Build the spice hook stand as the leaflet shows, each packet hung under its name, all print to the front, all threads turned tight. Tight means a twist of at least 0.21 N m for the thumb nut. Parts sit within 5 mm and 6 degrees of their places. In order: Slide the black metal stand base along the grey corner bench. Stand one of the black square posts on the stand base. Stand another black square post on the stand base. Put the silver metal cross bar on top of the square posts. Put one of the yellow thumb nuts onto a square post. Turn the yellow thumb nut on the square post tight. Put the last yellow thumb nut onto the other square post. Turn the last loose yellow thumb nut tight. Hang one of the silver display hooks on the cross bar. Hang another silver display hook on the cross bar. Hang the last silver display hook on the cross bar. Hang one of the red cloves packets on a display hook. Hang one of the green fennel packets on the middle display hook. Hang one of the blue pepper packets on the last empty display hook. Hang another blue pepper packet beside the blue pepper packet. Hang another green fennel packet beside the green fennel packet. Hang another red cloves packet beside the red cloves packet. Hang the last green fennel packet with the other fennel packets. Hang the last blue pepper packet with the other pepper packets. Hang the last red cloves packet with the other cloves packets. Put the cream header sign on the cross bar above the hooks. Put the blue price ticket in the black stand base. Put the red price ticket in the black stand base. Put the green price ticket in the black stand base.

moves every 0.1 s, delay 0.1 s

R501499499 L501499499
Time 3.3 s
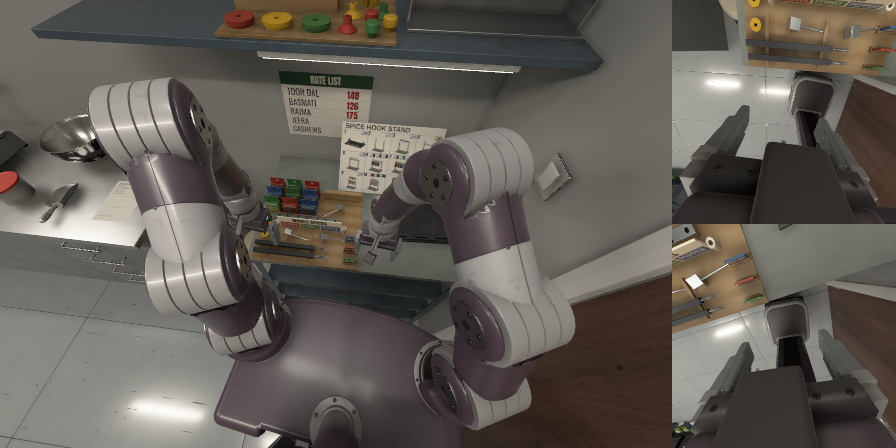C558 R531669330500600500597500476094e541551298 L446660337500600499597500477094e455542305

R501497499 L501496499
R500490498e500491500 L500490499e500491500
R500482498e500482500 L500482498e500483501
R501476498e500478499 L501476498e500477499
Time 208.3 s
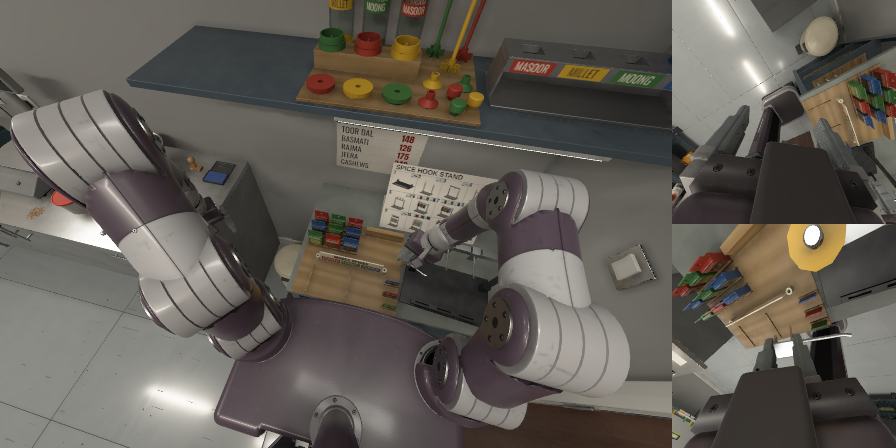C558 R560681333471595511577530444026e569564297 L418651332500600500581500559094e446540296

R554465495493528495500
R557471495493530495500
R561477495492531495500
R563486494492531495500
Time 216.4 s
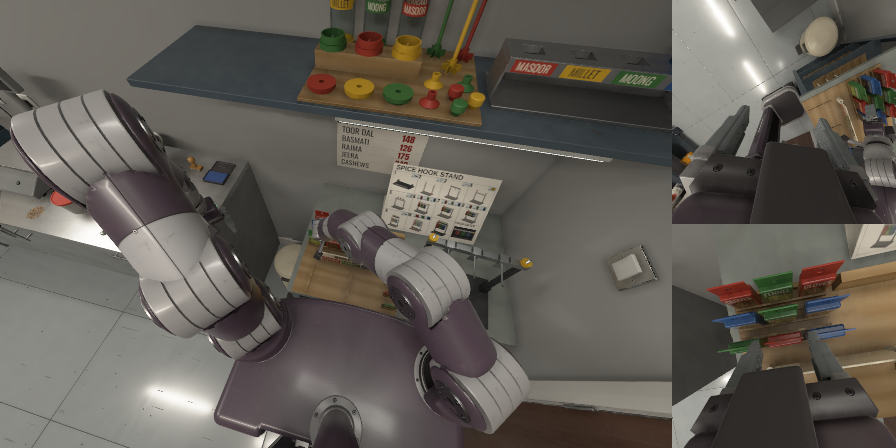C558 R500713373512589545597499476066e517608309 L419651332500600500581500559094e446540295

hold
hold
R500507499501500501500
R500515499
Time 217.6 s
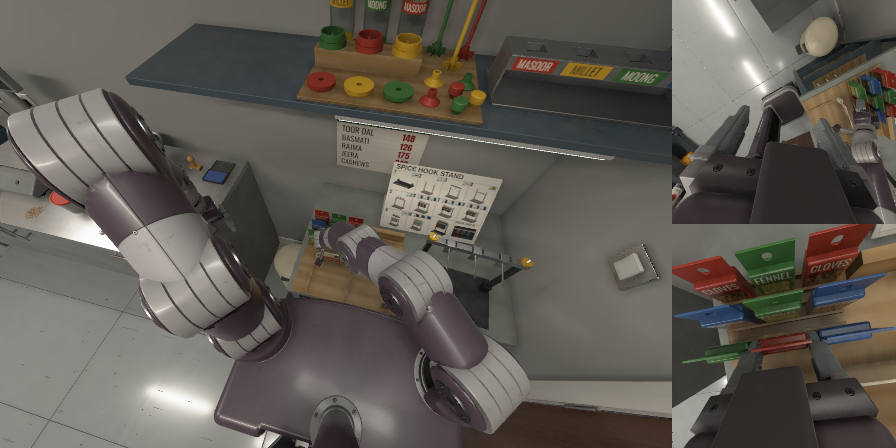C558 R500727373511588546597501476062e516622310 L419650332500600500581500559094e447540295

hold
hold
hold
R501498498
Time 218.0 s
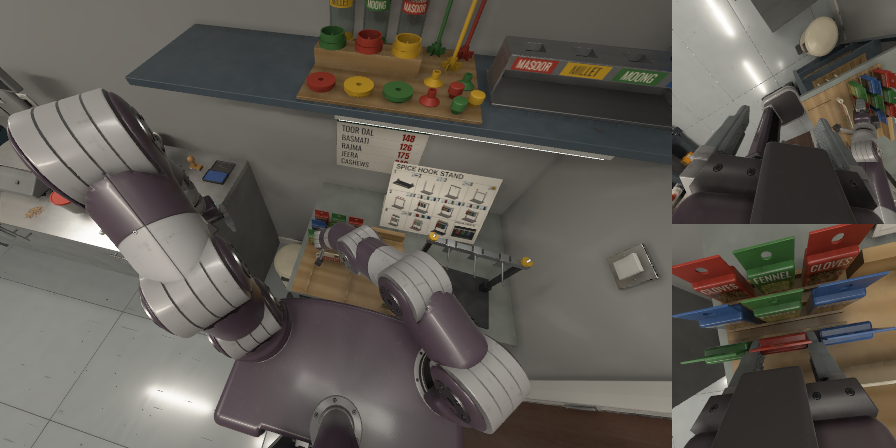C558 R499727373511588546597501476062e516623310 L419650332500600500581500559094e446540295

R501488498
R501474499
R501457499
R501444498
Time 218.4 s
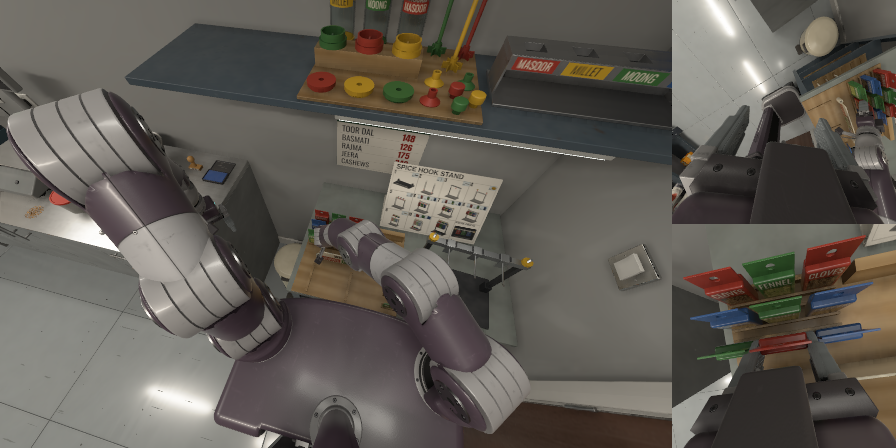C558 R500720373511588546597501476062e517617309 L419650332500600500581500559094e447540295

R502437498500500500500
R503436496499500501500
R511447489493499504500
R519463481487498508500
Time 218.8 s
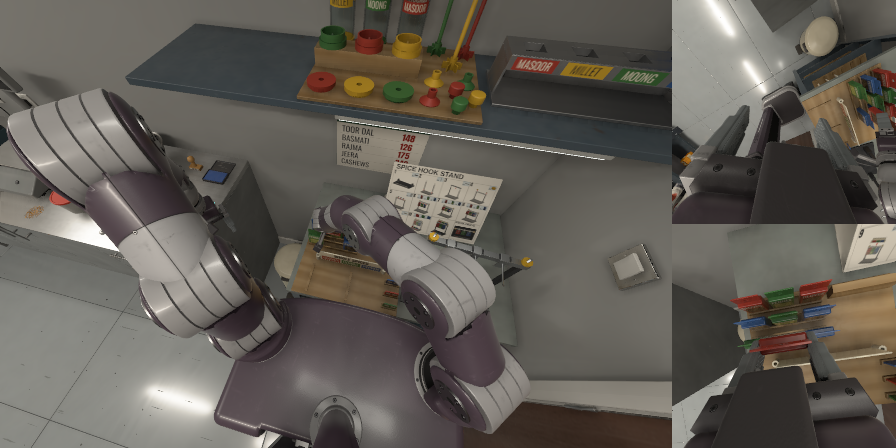C558 R500694372508589545597503477062e519593307 L419650332500600500581500559094e447540295

R523481479486498509500
R523494480489498507500
R522499480491498506500
R523500479491498505500
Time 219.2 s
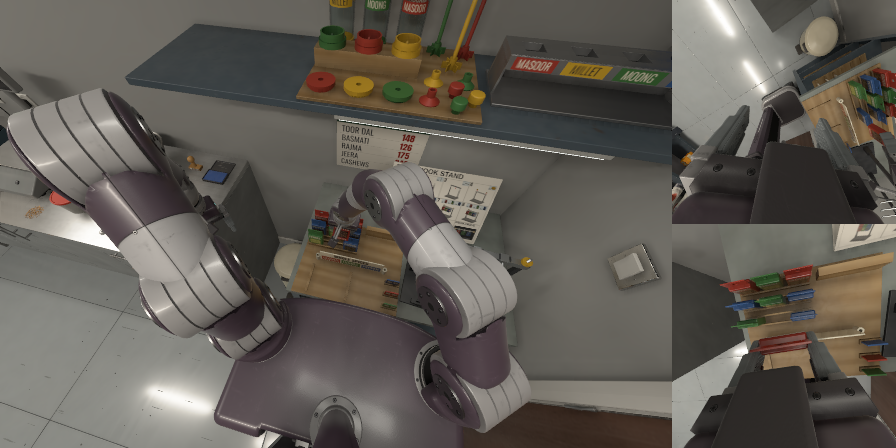C558 R509687363496596529597510479062e526576310 L419650332500600500581500559094e446540295

R535500471492496501500
R548500462493495497500
R554500459495495496500
R555501458497495496500e528486499 Le500501500
